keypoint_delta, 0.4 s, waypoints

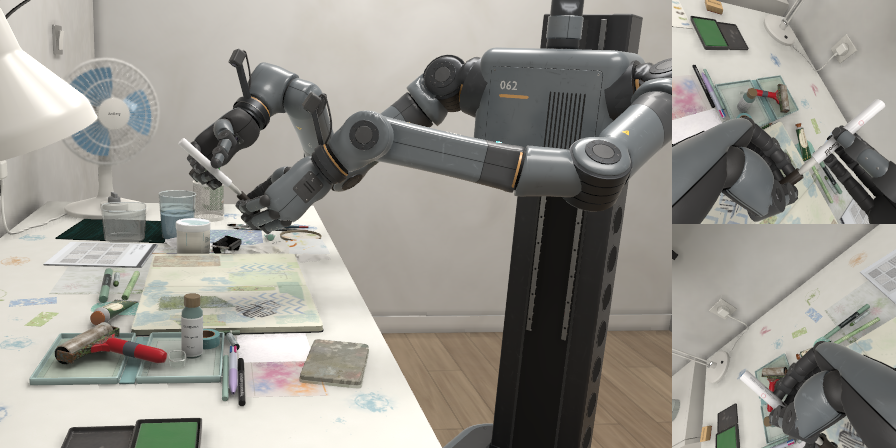R -190 165 1071, 7 37 -93, -80 57 17, 7, tips 17 32 123, 24 56 125, 6 55 124, -13 53 122. L -128 224 1087, -68 37 64, 37 -58 72, 8, tips 16 -32 123, 24 -56 124, 6 -56 124, -13 -50 120. Camera 415, 1 23 97, 100 -5 0

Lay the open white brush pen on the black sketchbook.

R493494498495503501506495498t505536483i498479491m500493497r501493496 L508507503496504494502495505t502480493i499513495m500508496r500502500
